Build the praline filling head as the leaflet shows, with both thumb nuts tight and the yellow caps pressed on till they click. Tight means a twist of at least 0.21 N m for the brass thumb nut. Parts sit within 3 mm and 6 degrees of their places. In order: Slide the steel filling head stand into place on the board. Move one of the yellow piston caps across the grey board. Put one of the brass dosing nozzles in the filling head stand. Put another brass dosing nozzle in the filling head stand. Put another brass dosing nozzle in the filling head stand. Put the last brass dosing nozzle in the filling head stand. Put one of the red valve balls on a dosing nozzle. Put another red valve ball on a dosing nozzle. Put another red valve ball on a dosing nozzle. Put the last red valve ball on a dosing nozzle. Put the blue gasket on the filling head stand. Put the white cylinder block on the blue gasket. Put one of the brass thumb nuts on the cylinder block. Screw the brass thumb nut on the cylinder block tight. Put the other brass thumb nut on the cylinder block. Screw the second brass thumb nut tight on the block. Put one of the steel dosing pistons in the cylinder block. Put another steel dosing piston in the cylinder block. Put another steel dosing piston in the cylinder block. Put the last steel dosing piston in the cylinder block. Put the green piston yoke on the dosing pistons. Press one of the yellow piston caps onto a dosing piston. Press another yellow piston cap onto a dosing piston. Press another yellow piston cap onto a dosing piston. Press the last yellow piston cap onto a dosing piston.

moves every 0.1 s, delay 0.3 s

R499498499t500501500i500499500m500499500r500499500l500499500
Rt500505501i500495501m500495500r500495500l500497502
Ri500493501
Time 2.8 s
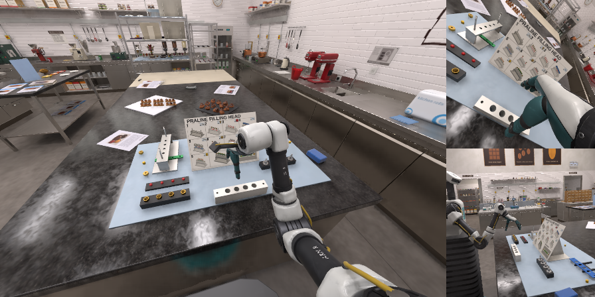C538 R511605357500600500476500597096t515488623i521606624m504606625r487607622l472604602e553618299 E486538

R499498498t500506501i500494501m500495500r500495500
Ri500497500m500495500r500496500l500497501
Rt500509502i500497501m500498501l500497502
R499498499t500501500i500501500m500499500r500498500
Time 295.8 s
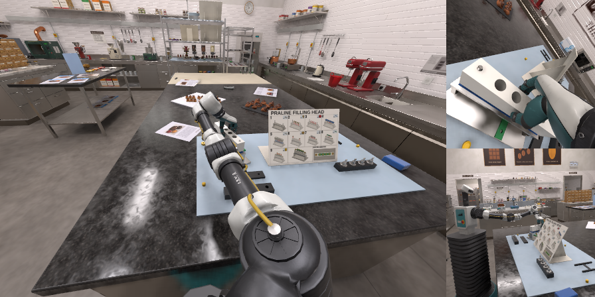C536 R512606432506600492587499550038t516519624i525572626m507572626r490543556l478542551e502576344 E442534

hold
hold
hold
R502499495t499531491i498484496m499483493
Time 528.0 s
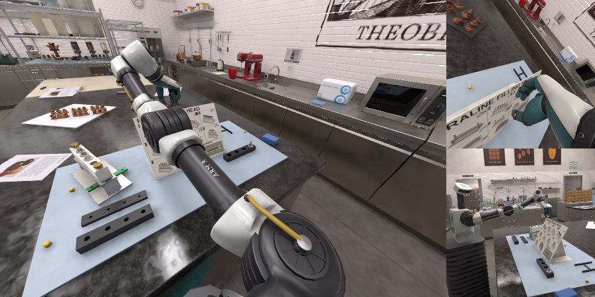C536 R442562415500600500544500590029t515525625i524568625m507568626r490540566l479539560e467544327 E442534

hold
hold
hold
hold
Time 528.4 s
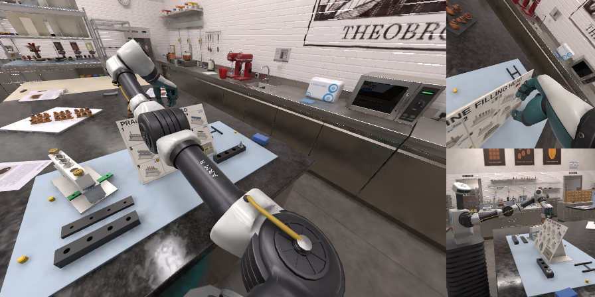C536 R441561414501600501544499590029t515525625i524568625m507568626r490540566l479539560e469544328 E442534

hold
hold
hold
hold
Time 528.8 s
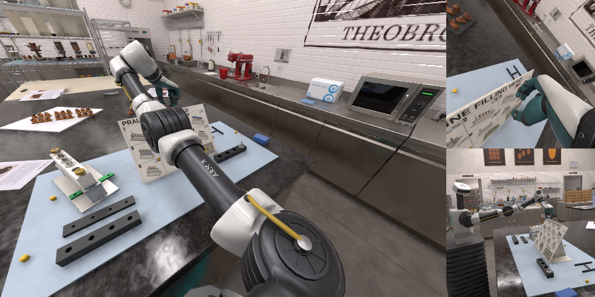C536 R442561415500600500544500590029t515525625i524568625m507568626r490540566l479539560e469544328 E442534

hold
R510498500500501500500
R519498503500502500500
R531504506500504500500
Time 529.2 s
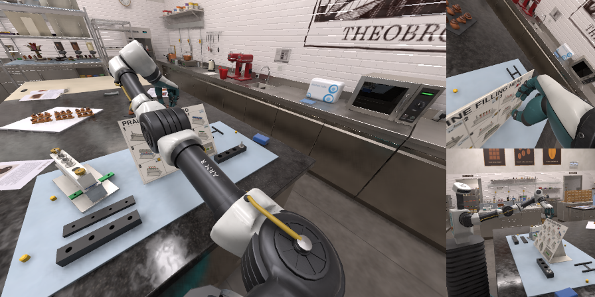C536 R442561415501600500544499590029t515525625i524568625m507568626r490540566l479539560e469544328 E442534

R539511508500506500500
R546517510500507500500
R548519511500507500500
R550521511500507500500
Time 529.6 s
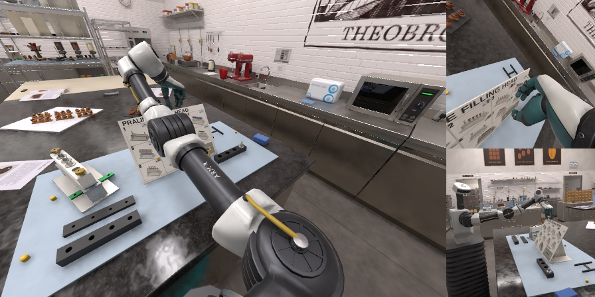C536 R452563418500600500548499587029t515525625i524568625m507568626r490540566l479539560e473553333 E442534

R550522511500507500500
R549523510500507500500
R549524511500507500500
R549524511500507500500
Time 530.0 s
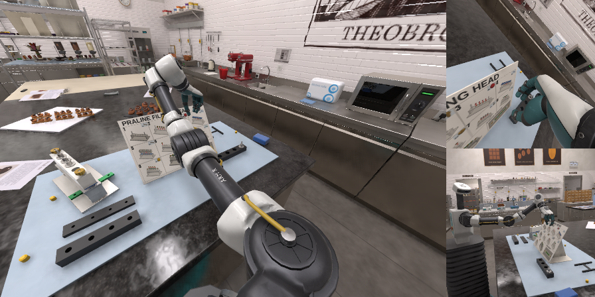C536 R471572423500600500557500582029t515525625i524568625m507568626r490540566l479539560e483566339 E442534

R548524511500507500500
R548525510500507500500
R547526510500507500500
R547526511500506500500
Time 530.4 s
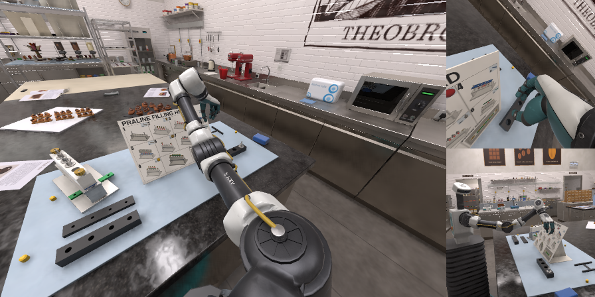C536 R491583428500600500564500577029t515525625i524568625m507568626r490540566l479539560e497576343 E442534

R546527511500506500500
R546528510500507500500
R545529510500507500500
R543529509501506500500
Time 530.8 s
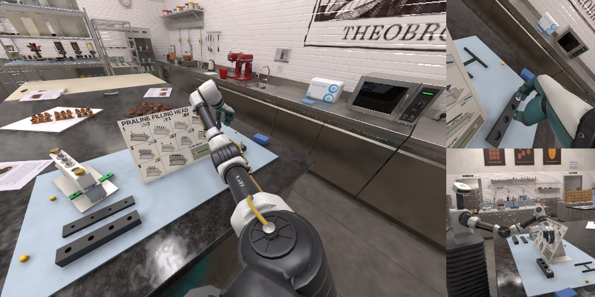C536 R509594433500600500571500571029t515525625i524568625m507568626r490540566l479539560e511581345 E442534

R538528508501505500500
R531525506500504500500
R523522504500503500500
R514517501
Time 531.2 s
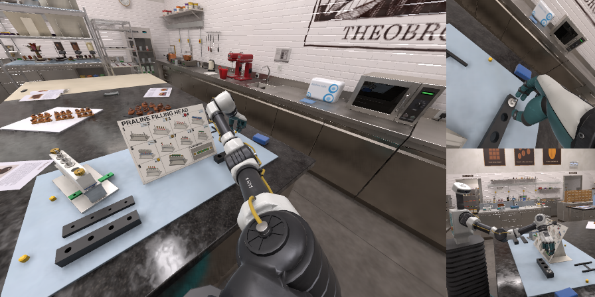C536 R526607438500600500577500564029t515525625i524568625m507568626r490540566l479539560e522584345 E442534

R508513499501501499500
hold
R501501497500501500500
hold
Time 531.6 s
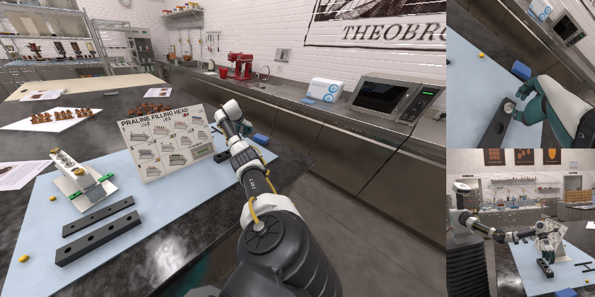C536 R533615439500600500578500562029t515525625i524568625m507568626r490540566l479539560e525585345 E442534

hold
hold
R502510497
R503521497
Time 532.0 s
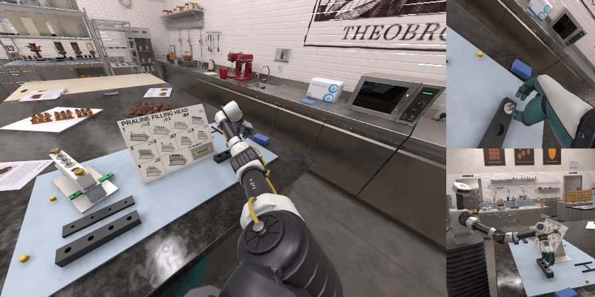C536 R533616439500600500579500561029t515525625i524568625m507568626r490540566l479539560e524585345 E442534

R503526497
R501521497t500507500i500495500m500494500
R500512497
R500505497t500507500i500494500m500494500
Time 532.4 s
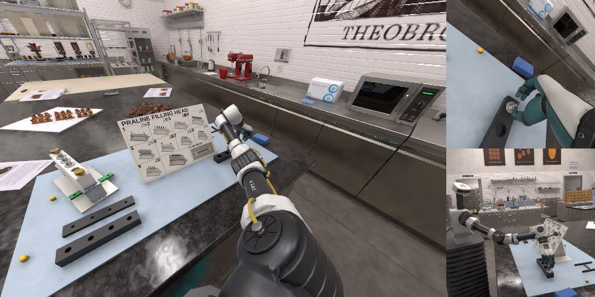C536 R534623439500600500579500561029t515525625i524568625m507568626r490540566l479539560e525587344 E442534

R500500497i500494500m500494500
Rt500500499i500494500m500494500
Rt500500499i500494500m500494499
Ri500494499m500498499
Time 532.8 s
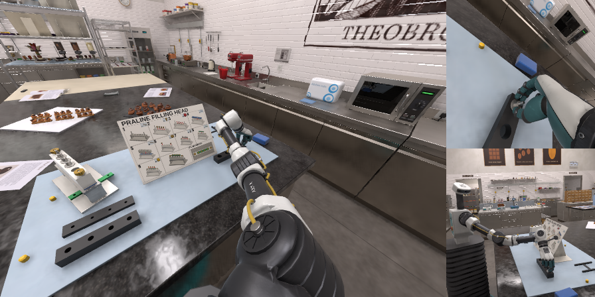C536 R534627439500600500579500561016t515531625i524562626m507562626r490540566l479539560e525589343 E442534

Ri500494500
Rt500503499i500499499m500498499
Rt501509498i499498499m499495498r500500498l500500499
Rt501512497i499497498m499494498r500500497l500500497
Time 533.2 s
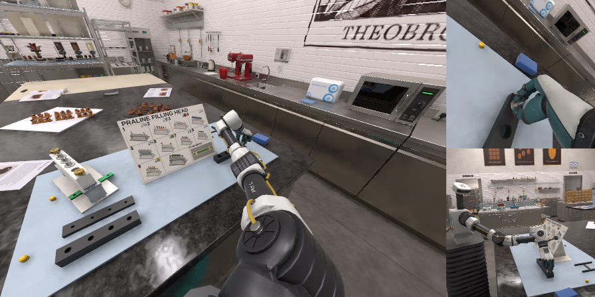C536 R534627439500600500579500561011t515530624i524554626m507557625r490540566l479539560e525589343 E442534

Rl501500497
R501495497i499495498m500494498r500500497
R501491497r500500497l501501498
R501484497l500500498
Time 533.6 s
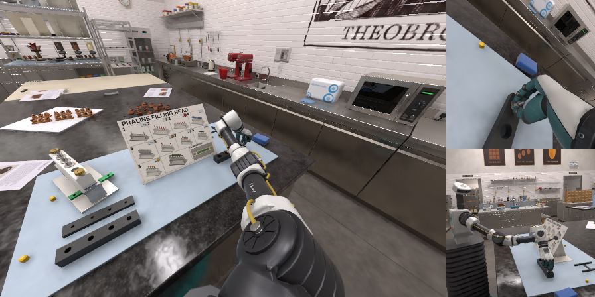C536 R534627439500600500579500561008t515533624i524554625m506556625r490540563l479539557e525589343 E442534

R501475497r500500497l500500498
R501464497l500500498
R501455497t500511497m500494497r500501497l500501498
R500451497t500512496i498495498m500493496l500501498
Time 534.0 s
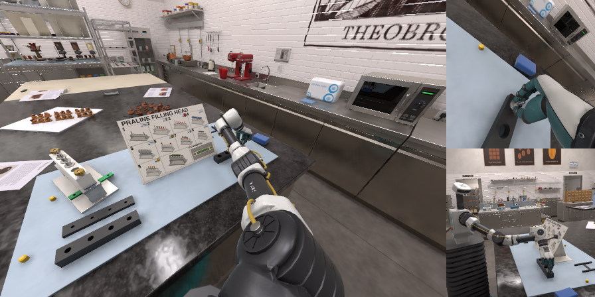C536 R534622439500600500579500561008t515532624i524554625m506556626r490540560l479540555e526587343 E442534

R500451497t501514496i498494498m499492496r500501498l500501498
R500453498r500501499
R500459497l500501499
R499465497r500501499
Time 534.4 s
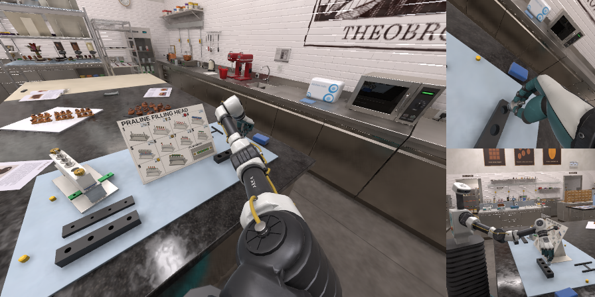C536 R534604439500600500579500561007t515533624i524554625m506556625r490541557l478541552e523580346 E442534

R500472497
R501481497
R501490497r499501499
hold
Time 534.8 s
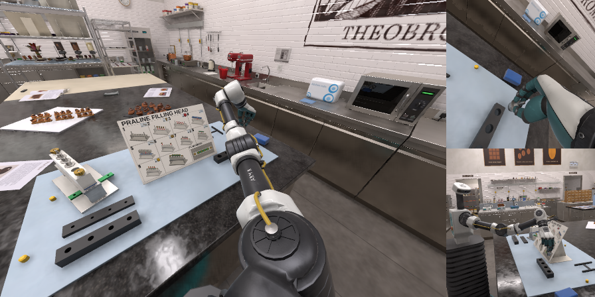C536 R533591439500600500579500561007t515533624i524554625m506556625r490542556l478542551e518571348 E442534

hold
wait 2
R500498496
hold
hold
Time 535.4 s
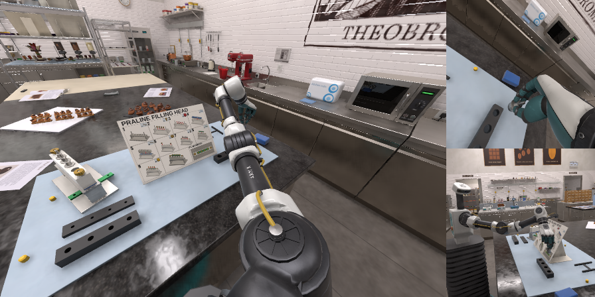C536 R534589439500600500579500561007t515533624i524554625m506556625r489543556l478542551e517569348 E442534

Rt500513496
hold
hold
B501503502
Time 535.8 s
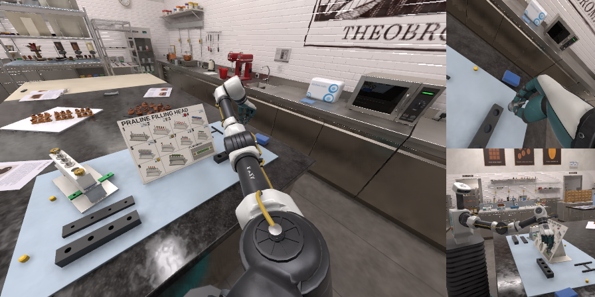C536 R533589439500600500579500561007t515533624i524554625m506556625r489543556l478542551e517570348 E442534

B503511507
B506524514
B508537521
B511548528
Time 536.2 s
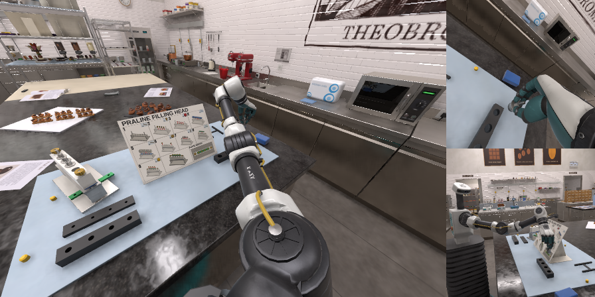C536 R533589439499600499579501561007t515533624i523554625m506556625r489543556l478542551e516570347 E442534

B513557533
R499498494 B514562536
B514565538
B514565538
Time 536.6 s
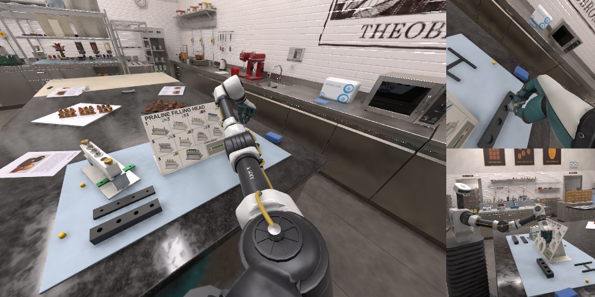C536 R532588438500600500579500561007t515533624i523554625m506556625r489543556l478542551e517570347 E442534

B514562537
R503498498 B513556534
B511548529
B509538522
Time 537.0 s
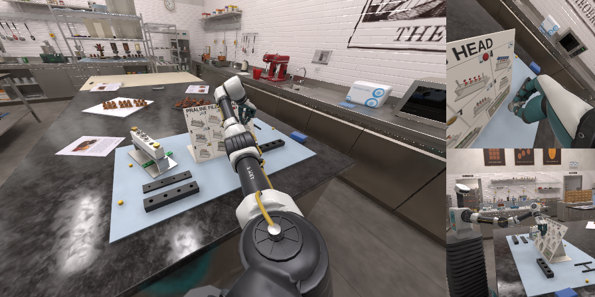C536 R534589439500600500579500561007t515533624i523554625m506556625r489543556l478542551e518570348 E442534

R503499499 B506525515
B503512508
hold
hold
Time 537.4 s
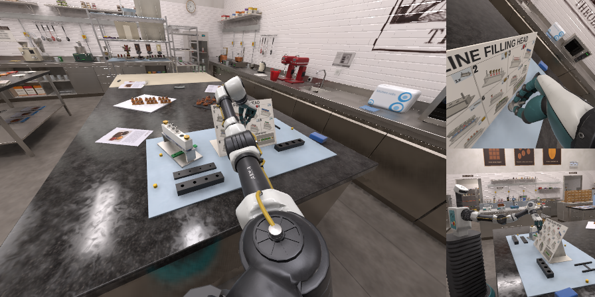C536 R535588440500600500579500561007t515533624i523554625m506556625r489543556l478542551e521570350 E442534

hold
hold
hold
hold
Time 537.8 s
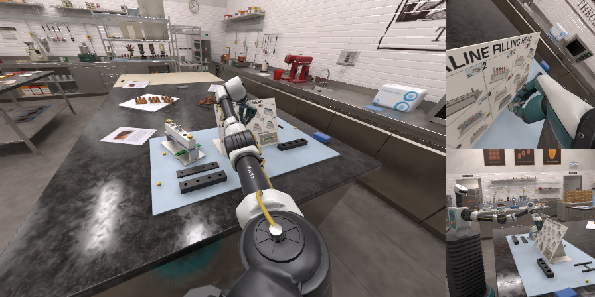C536 R534589440500600499579501561007t515533624i523554625m506556625r489543556l478542551e517569348 E442534

hold
hold
hold
hold
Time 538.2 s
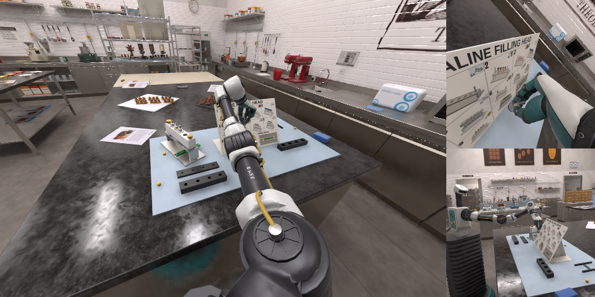C536 R533589439500600500579500561007t515533624i523554625m506556625r489543556l478542551e517570348 E442534

R494492495500499500500
R487488494500497500500
R474488492500495500500
R464493490500493500500
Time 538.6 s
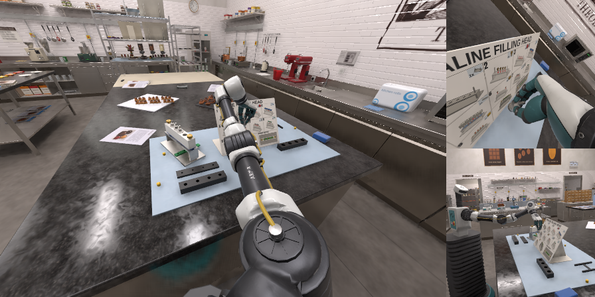C536 R533588439500600500579500562007t515533624i523554625m506556625r489543556l478542551e517570348 E442534

R454497488500492500500
R450498488500491500500
R448498488500490500500
R447498487500490500500
